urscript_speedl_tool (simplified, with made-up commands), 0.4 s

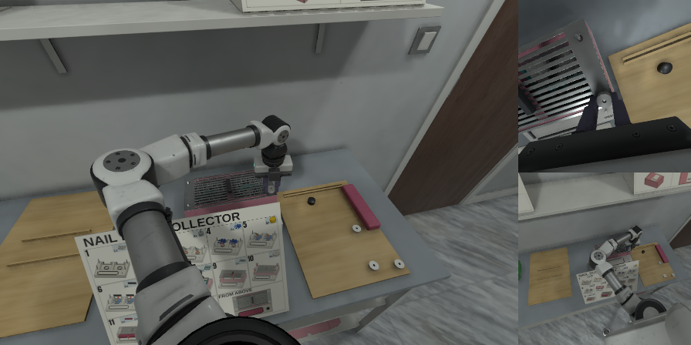R 40 566 511, -1 100 -1, 100 1 9, 24. Base. Camera 673, 0 69 72, 100 0 0

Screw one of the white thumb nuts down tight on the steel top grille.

speedl(in_tool([0.001, -0.001, 0.000, -0.01, 0.01, 0.00]), a=5)
rq_move(164)
set_base([0.000, 0.000, 0.000])
